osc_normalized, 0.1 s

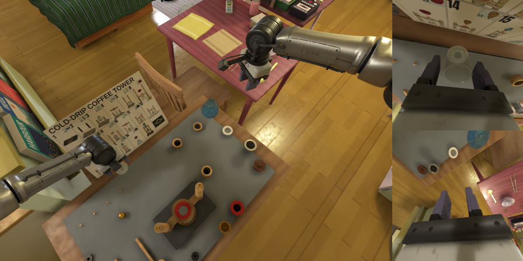R 600 -295 334, 0 0 -100, 99 14 0, 33. L 517 234 85, 0 0 -100, 50 -86 0, 67. Base. Head -15 63. Camera 221 -16 839, 43 -11 -89, -25 -97 0

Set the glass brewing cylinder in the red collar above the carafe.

[0.000, 0.000, 0.000, 0.000, 0.000, 0.000, 0.29, -0.001, -0.002, -0.001, 0.000, 0.000, 0.000, 0.06, 0.000, 0.000, 0.000, 0.000, 0.000]
